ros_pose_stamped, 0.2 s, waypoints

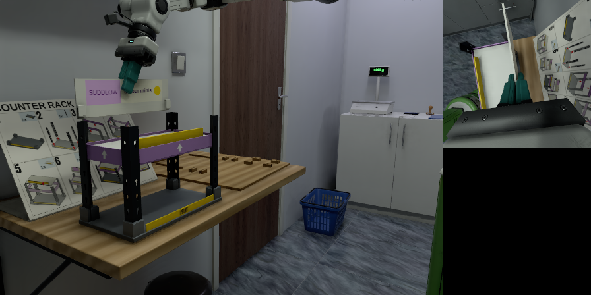R 590 463 303, -8 43 -90, 98 19 0, 6. Base. Camera -191 927 318, 69 -70 -18, -71 -70 0
pose: {position: {x: 0.5901, y: 0.4635, z: 0.3032}, orientation: {x: -0.620, y: -0.752, z: -0.144, w: 0.171}}
gripper: {position: 0.0065}
base: {forward: 0.0000, left: 0.0000, turn_left: 0.000}

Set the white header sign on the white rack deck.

pose: {position: {x: 0.5904, y: 0.4636, z: 0.2986}, orientation: {x: -0.620, y: -0.752, z: -0.143, w: 0.171}}
gripper: {position: 0.0004}
base: {forward: -0.0001, left: -0.0001, turn_left: 0.000}
